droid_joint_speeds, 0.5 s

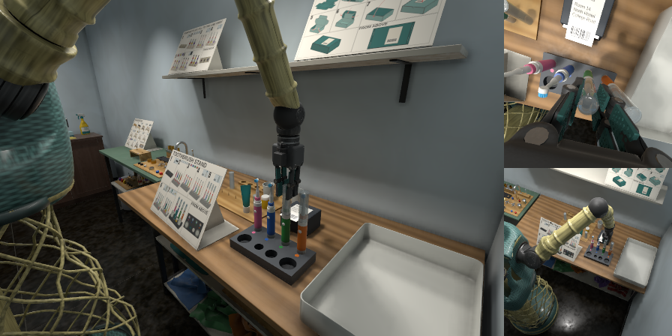R joints 144 35 -20 109 -31 -27 -6, 585 -589 1030, 1 0 -100, -7 -100 -1, 24. Torso joints 812. Base. Camera 7 -945 1335, 72 62 -32, 65 -76 -2

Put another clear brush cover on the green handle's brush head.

[-0.01, 0.00, 0.01, 0.00, 0.00, 0.01, 0.00, 0.99, 0.000, 0.000, 0.000, 0.000]
